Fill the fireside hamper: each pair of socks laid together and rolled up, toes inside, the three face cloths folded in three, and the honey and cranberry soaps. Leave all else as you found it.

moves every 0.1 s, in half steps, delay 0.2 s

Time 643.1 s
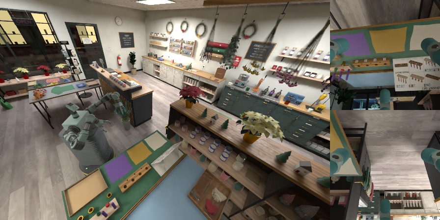C537 R329761485533589532471477593110t500437647i555532647m446532647e305737403 L365739530525591466543521588109t500563647i554469647m446469647e301717589

B534507527
B538509531
B542510535
B546510538
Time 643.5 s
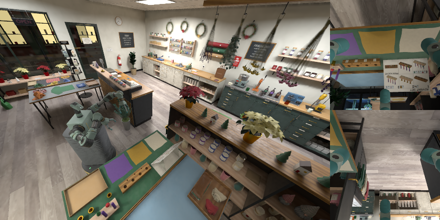C537 R342762496530589534466477591110t500437647i555532647m446532647e323737412 L376740543527591468537521590109t500563647i554469647m446469647e307717597

B550511541
B553513544
B555514546
B557514547
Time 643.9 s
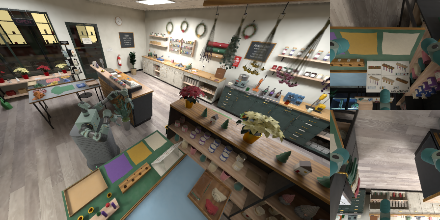C537 R360761514526589537456477587110t500437647i555532647m446532647e351737429 L389740564531591471527521594109t500563647i554469647m446469647e315717612

B558513548
B559514548
B558514548
B558514548
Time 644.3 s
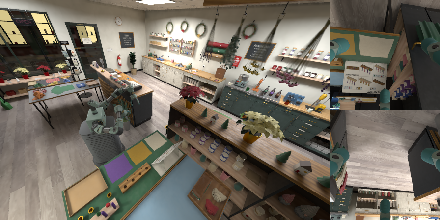C537 R381762540521589540445477580110t500437647i555532647m446532647e383737455 L403740594534591475514521597109t500563647i554469647m446469647e323717631

B556513547
B555513545
B552513543
B550512541
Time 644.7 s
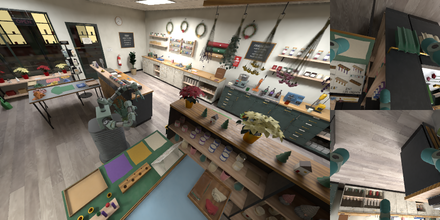C537 R399762569516589542435477572110t500437647i555532647m446532647e412737485 L413740626537591480501521598109t500563647i554469647m446469647e328717651

B546510538
B542509534
B537508530
B532507527
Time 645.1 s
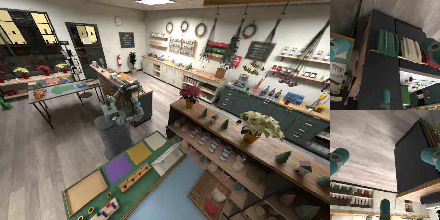C537 R410762597510589544427477564110t500437647i555532647m446532647e433737514 L418740654539591484490521597109t500563647i554469647m446469647e331717670

B527506523
B522505518
B516504513
B510502508
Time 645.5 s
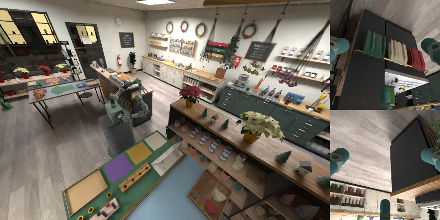C537 R416762615507589545422477558110t500437647i555532647m446532647e446737535 L419740673540591488482521596109t500563647i554469647m446469647e331716682

hold
B503500500
B505500500
B509500500
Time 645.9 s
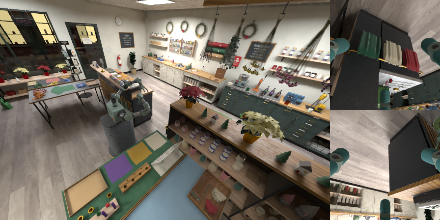C537 R418762622506589545420477556110t500437647i555532647m446532647e450737542 L419740680541591488479521596109t500563647i554469647m446469647e331716686

B512500500
B516500500
B520500500
B524500500
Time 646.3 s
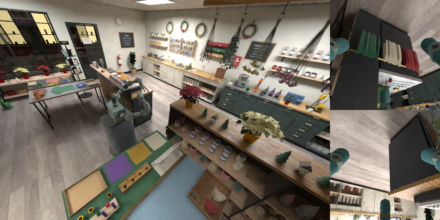C537 R420761624506589545420477556110t500437647i555532647m446532647e452737544 L421740681541591489480521596109t500563647i554469647m446469647e334717688

B527500500
B530500500
B533500500
B537500500
